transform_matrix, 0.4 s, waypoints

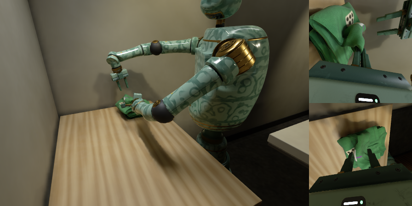R 580 -248 189, -24 -9 -97, -83 -49 25, 41. L 488 -159 137, 30 -93 -20, -11 -24 96, 4. Base. Camera 282 847 560, 7 -91 -40, -100 -8 0
right matrix: 0.499 -0.832 -0.240 0.580 -0.865 -0.493 -0.090 -0.248 -0.043 0.253 -0.967 0.189; gripper: 0.041
left matrix: 0.948 -0.106 0.301 0.488 0.269 -0.240 -0.933 -0.159 0.171 0.965 -0.199 0.137; gripper: 0.004
base: 0.000 0.000 0.000

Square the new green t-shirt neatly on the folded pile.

right matrix: 0.650 -0.725 -0.226 0.563 -0.756 -0.648 -0.096 -0.252 -0.076 0.233 -0.969 0.196; gripper: 0.049
left matrix: 0.948 -0.106 0.301 0.496 0.270 -0.241 -0.932 -0.154 0.171 0.965 -0.200 0.137
